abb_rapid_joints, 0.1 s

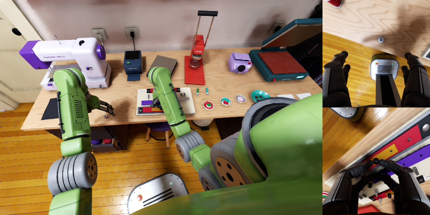R joints -3 -5 46 79 107 156 76, 506 -199 41, 7 -9 -99, 80 60 0, 12, tips 17 -14 146, 18 13 145, -18 7 144, -18 -9 144. L joints -6 -5 81 35 122 145 -141, 535 146 95, 0 0 -100, 0 -100 0, 126, tips 18 74 147, 18 -74 147, -18 -74 147, -18 74 147. Torso joints 616. Camera 99 -27 690, 51 -21 -84, -37 -93 0
T_ROB_R: MoveAbsJ [-3.1,-4.7,45.6,79.2,106.8,156.1,76.2], vmax, fine, tool0;
T_ROB_R: g_MoveTo 11.6;
T_ROB_R: Set_thumb [17.0,-14.3,146.1];
T_ROB_R: Set_index [18.4,13.3,145.1];
T_ROB_R: Set_middle [-18.4,6.9,143.9];
T_ROB_R: Set_ring [-18.4,-8.7,144.1];
T_ROB_L: MoveAbsJ [-6.5,-4.6,81.2,34.5,122.4,144.7,-141.1], vmax, fine, tool0;
T_ROB_L: g_MoveTo 126.1;
T_ROB_L: Set_thumb [18.4,74.0,146.6];
T_ROB_L: Set_index [18.4,-74.1,146.5];
T_ROB_L: Set_middle [-18.4,-74.1,146.5];
T_ROB_L: Set_ring [-18.4,74.1,146.5];
Set_torso [615.7];

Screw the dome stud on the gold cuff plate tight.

T_ROB_R: MoveAbsJ [-2.9,-6.7,47.8,79.7,112.3,151.4,60.3], vmax, fine, tool0;
T_ROB_R: g_MoveTo 16.3;
T_ROB_R: Set_thumb [16.9,-16.0,146.0];
T_ROB_R: Set_index [18.4,15.3,145.3];
T_ROB_R: Set_middle [-18.4,8.0,143.8];
T_ROB_R: Set_ring [-18.4,-9.6,143.6];
T_ROB_L: MoveAbsJ [-6.5,-4.6,81.3,34.5,122.4,144.7,-141.1], vmax, fine, tool0;
